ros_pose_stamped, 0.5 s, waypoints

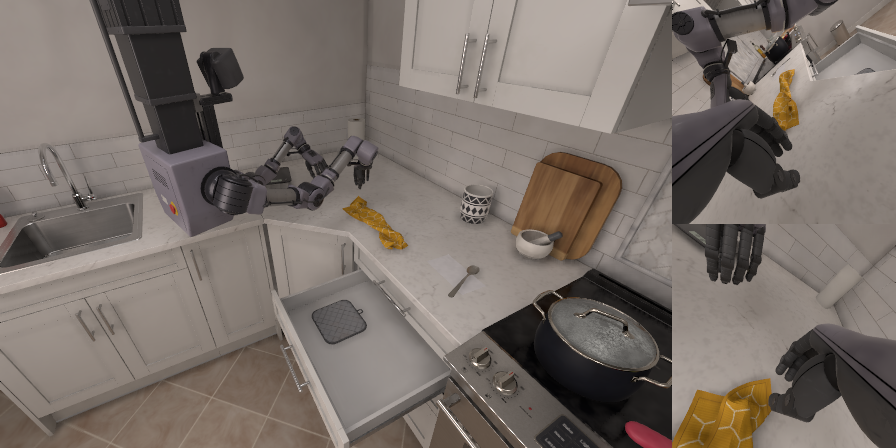R 702 -122 399, 0 0 -100, 58 81 0, 25, tips 15 27 124, 22 67 125, 5 67 125, -13 67 121, -32 68 110. L 619 83 399, 11 -18 -98, 1 98 -18, 27, tips 15 -26 125, 22 -67 125, 5 -68 125, -13 -68 122, -33 -69 109. Base. Camera -322 -1050 1052, 58 62 -53, 72 -69 -3
right_pose: {position: {x: 0.7023, y: -0.1221, z: 0.3991}, orientation: {x: 0.306, y: 0.952, z: -0.001, w: 0.000}}
right_gripper: {position: 0.0249}
right_thumb: {thumb_x: 0.0149, thumb_y: 0.0269, thumb_z: 0.1243}
right_index: {index_x: 0.0222, index_y: 0.0668, index_z: 0.1251}
right_middle: {middle_x: 0.0050, middle_y: 0.0667, middle_z: 0.1252}
right_ring: {ring_x: -0.0126, ring_y: 0.0673, ring_z: 0.1214}
right_little: {little_x: -0.0325, little_y: 0.0680, little_z: 0.1095}
left_pose: {position: {x: 0.6186, y: 0.0831, z: 0.3989}, orientation: {x: 0.001, y: 0.994, z: -0.089, w: 0.056}}
left_gripper: {position: 0.0267}
left_thumb: {thumb_x: 0.0150, thumb_y: -0.0258, thumb_z: 0.1245}
left_index: {index_x: 0.0223, index_y: -0.0672, index_z: 0.1251}
left_middle: {middle_x: 0.0050, middle_y: -0.0678, middle_z: 0.1250}
left_ring: {ring_x: -0.0126, ring_y: -0.0679, ring_z: 0.1217}
left_little: {little_x: -0.0326, little_y: -0.0686, little_z: 0.1093}
base: {forward: 0.0000, left: 0.0000, turn_left: 0.000}

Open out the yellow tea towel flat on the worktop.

right_pose: {position: {x: 0.7181, y: -0.1169, z: 0.3364}, orientation: {x: 0.282, y: 0.959, z: 0.002, w: 0.002}}
right_gripper: {position: 0.0245}
right_thumb: {thumb_x: 0.0150, thumb_y: 0.0266, thumb_z: 0.1243}
right_index: {index_x: 0.0225, index_y: 0.0671, index_z: 0.1251}
right_middle: {middle_x: 0.0050, middle_y: 0.0669, middle_z: 0.1252}
right_ring: {ring_x: -0.0127, ring_y: 0.0681, ring_z: 0.1215}
right_little: {little_x: -0.0328, little_y: 0.0685, little_z: 0.1095}
left_pose: {position: {x: 0.6195, y: 0.0828, z: 0.3919}, orientation: {x: 0.000, y: 0.995, z: -0.088, w: 0.056}}
left_gripper: {position: 0.0270}
left_thumb: {thumb_x: 0.0151, thumb_y: -0.0256, thumb_z: 0.1246}
left_index: {index_x: 0.0224, index_y: -0.0671, index_z: 0.1252}
left_middle: {middle_x: 0.0050, middle_y: -0.0677, middle_z: 0.1250}
left_ring: {ring_x: -0.0127, ring_y: -0.0679, ring_z: 0.1218}
left_little: {little_x: -0.0331, little_y: -0.0691, little_z: 0.1093}
base: {forward: 0.0001, left: 0.0001, turn_left: 0.000}
